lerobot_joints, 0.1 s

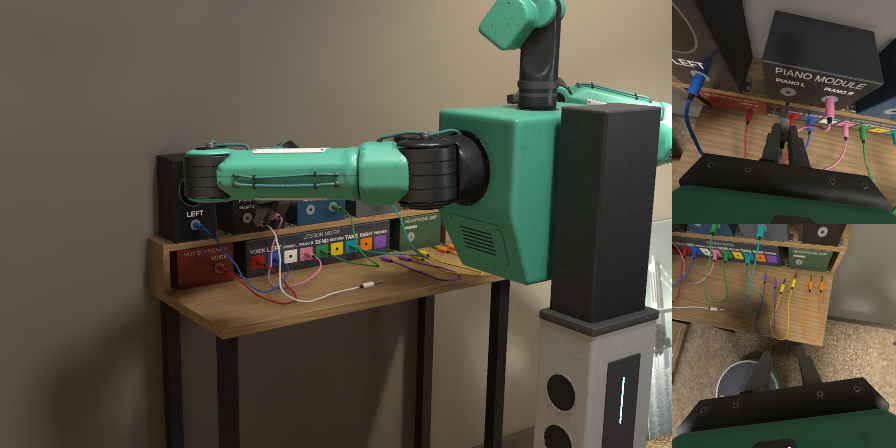R joints 86 86 -66 140 89 -80 35, 433 -331 282, 44 16 -88, 34 -94 0, 37. L joints 86 44 -92 103 50 -67 67, 716 213 164, 64 0 -77, 0 -100 -1, 12. Torso joints 664. Base. Camera -1108 1249 632, 80 -55 -22, -56 -83 1
{"right_j1.pos": 86.1, "right_j2.pos": 86.0, "right_j3.pos": -66.2, "right_j4.pos": 139.5, "right_j5.pos": 89.1, "right_j6.pos": -80.1, "right_j7.pos": 35.1, "right_grip.pos": 33, "left_j1.pos": 85.9, "left_j2.pos": 44.5, "left_j3.pos": -91.6, "left_j4.pos": 102.5, "left_j5.pos": 50.0, "left_j6.pos": -67.5, "left_j7.pos": 66.5, "left_grip.pos": 11, "t1.pos": 664.2, "forward.pos": 0.0, "left.pos": 0.0, "turn_left.pos": 0.0}

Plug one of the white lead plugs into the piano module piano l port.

{"right_j1.pos": 86.2, "right_j2.pos": 86.0, "right_j3.pos": -66.1, "right_j4.pos": 139.5, "right_j5.pos": 89.2, "right_j6.pos": -80.2, "right_j7.pos": 35.1, "right_grip.pos": 33, "left_j1.pos": 85.8, "left_j2.pos": 43.6, "left_j3.pos": -91.2, "left_j4.pos": 99.9, "left_j5.pos": 50.4, "left_j6.pos": -66.4, "left_j7.pos": 65.0, "left_grip.pos": 0, "t1.pos": 663.9, "forward.pos": 0.0, "left.pos": 0.0, "turn_left.pos": 0.0}
